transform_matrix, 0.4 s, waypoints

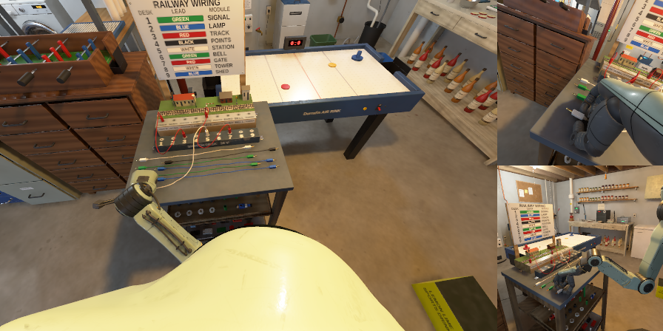R 356 495 3, -1 33 -95, 94 33 10, 9, tips 23 36 129, 24 76 130, 8 53 90, -13 48 79. Base. Camera 101 15 668, 57 12 -81, 20 -98 0
matrix: -0.345 0.938 -0.013 0.356 0.886 0.331 0.326 0.495 0.311 0.101 -0.945 0.003; gripper: 0.009; thumb: 0.023 0.036 0.129; index: 0.024 0.076 0.130; middle: 0.008 0.053 0.090; ring: -0.013 0.048 0.079
base: 0.000 0.000 0.000

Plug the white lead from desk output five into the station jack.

matrix: -0.236 0.964 -0.124 0.359 0.841 0.267 0.471 0.498 0.487 0.007 -0.873 -0.004; thumb: 0.022 0.036 0.128; ring: -0.013 0.048 0.080
